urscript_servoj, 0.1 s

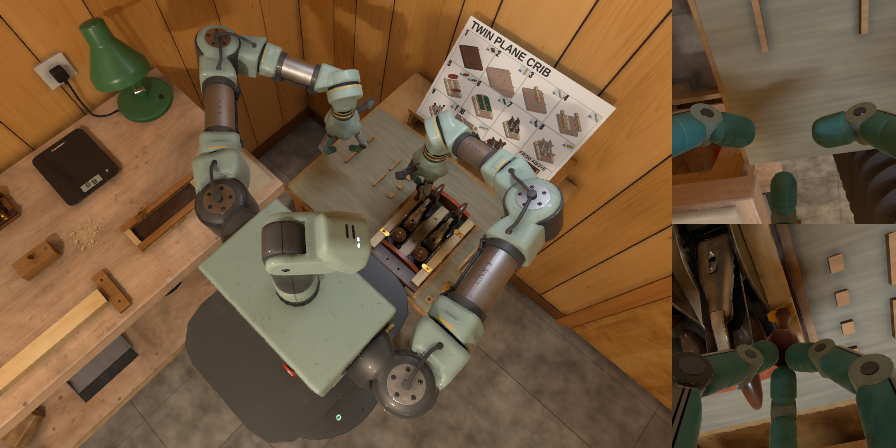R joints 99 0 -114 81 -99 80 -169, 499 56 138, -1 0 -100, 74 67 0, 7, tips 0 -13 146, 9 5 144, -10 6 145. L joints 97 57 -107 118 -120 94 -37, 427 287 150, 0 0 -100, 34 -94 0, 40, tips 0 28 133, 24 -14 132, -24 -14 133. Torso joints 431. Base. Camera -53 -159 1153, 28 27 -92, 70 -72 0
servoj([1.7290, 0.0065, -1.9968, 1.4120, -1.7275, 1.3977, -2.9554]) # right
rq_move(242) # right
set_thumb([0.000, -0.013, 0.146]) # right
set_index([0.009, 0.005, 0.144]) # right
set_middle([-0.010, 0.006, 0.145]) # right
servoj([1.6888, 0.9945, -1.8680, 2.0587, -2.0980, 1.6327, -0.6496]) # left
rq_move(183) # left
set_thumb([0.000, 0.028, 0.133]) # left
set_index([0.024, -0.014, 0.132]) # left
set_middle([-0.024, -0.014, 0.133]) # left
set_torso([0.431])
set_base([0.000, 0.000, 0.0000])

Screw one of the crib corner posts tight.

servoj([1.7099, 0.0050, -1.9971, 1.4098, -1.7526, 1.3989, -2.6679]) # right
rq_move(233) # right
set_thumb([0.000, -0.014, 0.146]) # right
set_index([0.013, 0.007, 0.146]) # right
set_middle([-0.012, 0.007, 0.146]) # right
servoj([1.6880, 0.9926, -1.8681, 2.0544, -2.0967, 1.6323, -0.6520]) # left
set_base([0.000, 0.000, -0.0001])
